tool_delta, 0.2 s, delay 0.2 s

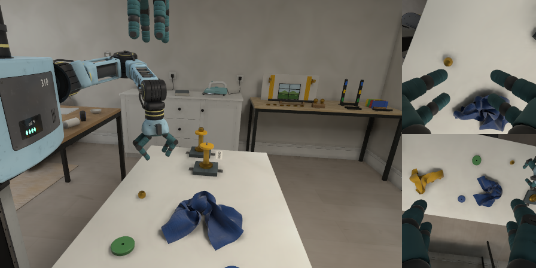R -85 -28 449, 0 100 0, -8 0 100, 112, tips 19 -66 131, 19 66 131, -19 66 131, -19 -66 131. L -142 338 753, 0 100 1, 89 -1 46, 52, tips 19 34 117, 19 -34 117, -19 -34 117, -19 34 117. Base. Camera 475, 1 32 95, 100 -3 0

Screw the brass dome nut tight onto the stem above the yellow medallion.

R499497501500500500500 L498500500500500500499t500500500i500500501m500500501r500500500 B470524500
